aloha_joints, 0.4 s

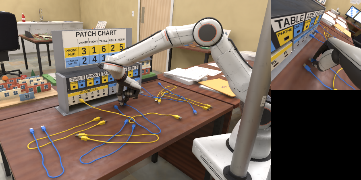R joints -55 32 86 -65 87 108, 533 421 32, 16 11 -98, 53 -85 0, 0, tips 18 51 176, 24 79 178, 9 62 93, -14 58 82, -31 59 75. Torso joints 330. Base. Camera -506 655 508, 90 -26 -36, -27 -96 2
[-0.964, 0.565, 1.505, -1.133, 1.511, 1.881, 0.00, 0.018, 0.051, 0.176, 0.024, 0.079, 0.178, 0.009, 0.062, 0.093, -0.014, 0.058, 0.082, -0.031, 0.059, 0.075, 0.330, 0.000, 0.000, 0.000]

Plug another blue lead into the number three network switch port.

[-0.965, 0.558, 1.499, -1.138, 1.527, 1.868, 0.00, 0.024, 0.068, 0.171, 0.026, 0.063, 0.172, 0.009, 0.064, 0.088, -0.014, 0.060, 0.078, -0.031, 0.060, 0.072, 0.330, 0.000, 0.000, 0.000]
